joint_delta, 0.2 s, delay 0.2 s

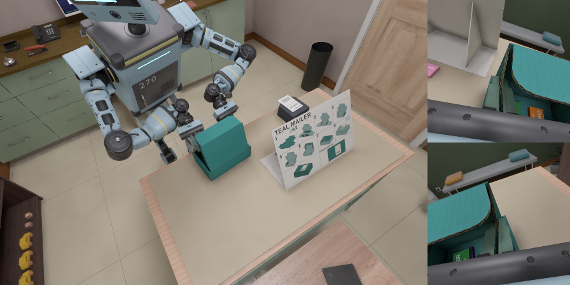R joints 92 19 -100 117 5 -110 110, 506 -80 168, 87 -24 -43, -29 -96 -5, 2. L joints 82 39 -87 122 -3 -78 87, 544 119 168, 90 -9 -43, -9 -100 2, 2. Torso joints 442. Base. Camera 995 -343 917, -50 35 -79, 67 74 -10

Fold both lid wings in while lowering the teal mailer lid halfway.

R414473421465284454520501 L402519447489233529605501 B500500500
